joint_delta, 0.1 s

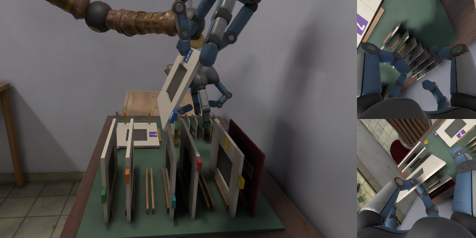R joints 30 96 -97 76 115 -102 46, 695 -170 1180, -42 -1 -91, 91 0 -42, 0, tips 0 -9 178, 116 0 176, 0 10 178, -122 0 175. L joints 32 64 -85 84 55 -85 -39, 795 128 950, 19 1 -98, -1 100 0, 98, tips 0 60 179, 34 0 132, 0 -57 176, -34 0 132. Torso joints 454. Base. Camera 613 -627 1217, 13 93 -34, 99 -12 5

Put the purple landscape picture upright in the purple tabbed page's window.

Rt500520486i500500500m500471478r494500495 L500497498497496504499502i500500501m500499500r500500500 B500500500
